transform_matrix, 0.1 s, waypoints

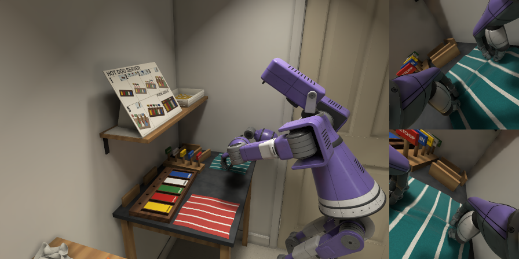R 603 -271 15, 1 0 -100, 100 9 1, 9, tips 16 38 122, 21 61 125, 4 64 125, -13 59 122. L 556 -121 14, 1 -1 -100, -100 -4 -1, 5, tips 16 -36 122, 21 -59 125, 4 -54 124, -13 -54 121. Base. Camera -151 1131 792, 58 -74 -34, -79 -61 -2
right matrix: -0.086 0.996 0.008 0.603 0.996 0.086 0.002 -0.271 0.002 0.008 -1.000 0.015; gripper: 0.009; thumb: 0.016 0.038 0.122; index: 0.021 0.061 0.125; middle: 0.004 0.064 0.125; ring: -0.013 0.059 0.122
left matrix: 0.039 -0.999 0.011 0.556 -0.999 -0.039 -0.005 -0.121 0.006 -0.010 -1.000 0.014; gripper: 0.005; thumb: 0.016 -0.036 0.122; index: 0.021 -0.059 0.125; middle: 0.004 -0.054 0.124; ring: -0.013 -0.054 0.121
base: 0.000 0.000 0.000

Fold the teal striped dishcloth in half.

right matrix: -0.087 0.996 0.002 0.601 0.996 0.087 -0.001 -0.272 -0.001 0.002 -1.000 0.010; gripper: 0.003; thumb: 0.016 0.040 0.121; index: 0.021 0.054 0.123; middle: 0.004 0.063 0.124; ring: -0.013 0.057 0.122
left matrix: 0.031 -1.000 0.001 0.556 -1.000 -0.031 0.002 -0.120 -0.002 -0.002 -1.000 0.011; gripper: 0.000; thumb: 0.016 -0.038 0.122; index: 0.021 -0.055 0.123; middle: 0.004 -0.052 0.124; ring: -0.013 -0.052 0.121
